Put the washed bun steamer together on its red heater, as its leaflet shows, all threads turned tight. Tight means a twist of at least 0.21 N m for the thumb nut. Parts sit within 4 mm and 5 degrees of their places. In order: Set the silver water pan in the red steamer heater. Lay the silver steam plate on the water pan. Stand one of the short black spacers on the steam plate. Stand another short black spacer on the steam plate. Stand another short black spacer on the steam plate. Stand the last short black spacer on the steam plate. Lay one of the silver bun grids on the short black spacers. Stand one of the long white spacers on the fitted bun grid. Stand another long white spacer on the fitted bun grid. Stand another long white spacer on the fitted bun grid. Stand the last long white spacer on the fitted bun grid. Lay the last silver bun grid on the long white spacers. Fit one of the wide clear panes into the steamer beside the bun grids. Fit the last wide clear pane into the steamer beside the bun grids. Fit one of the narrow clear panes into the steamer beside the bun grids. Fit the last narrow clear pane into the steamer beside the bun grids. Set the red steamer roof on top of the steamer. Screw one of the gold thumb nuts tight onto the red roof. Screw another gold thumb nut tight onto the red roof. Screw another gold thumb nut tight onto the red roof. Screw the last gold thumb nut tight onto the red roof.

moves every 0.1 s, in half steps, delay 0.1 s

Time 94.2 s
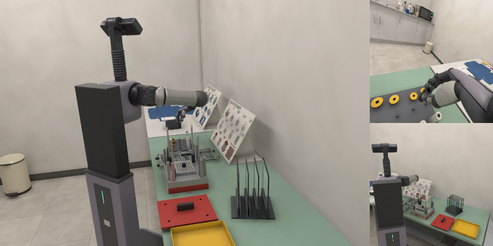C517 R481641718468590470432500573010t512528604i520550605m505552605r492536547e512589642

B455455501
B453453500
B452452500
B453453500
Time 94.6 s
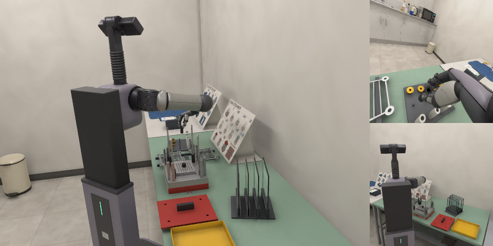C517 R486641687468590471432500573010t512528604i520550605m505552605r492536547e517589609

B454454500
B456456500
B460460501
B465465501
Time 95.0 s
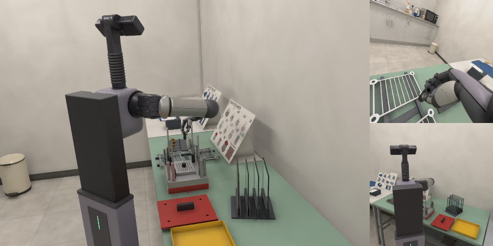C517 R490641660468590471432500573010t512528604i520550605m505552605r492536547e521589582

B470470500
B476476500
B483483500
B491491500
